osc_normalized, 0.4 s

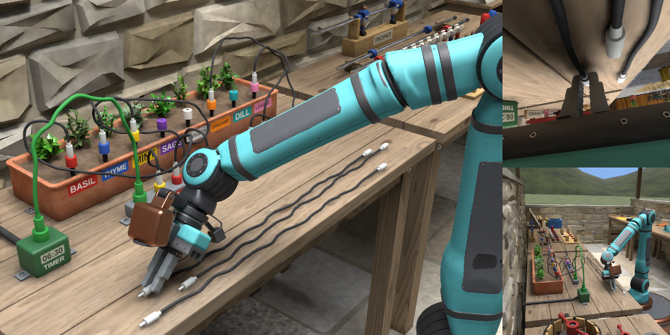R 453 432 821, -4 70 -71, -100 -6 0, 10. Camera -297 969 1527, 61 -65 -46, -72 -69 1

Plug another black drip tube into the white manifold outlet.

[0.003, 0.008, 0.488, -0.190, -0.026, 0.128, 1.00]
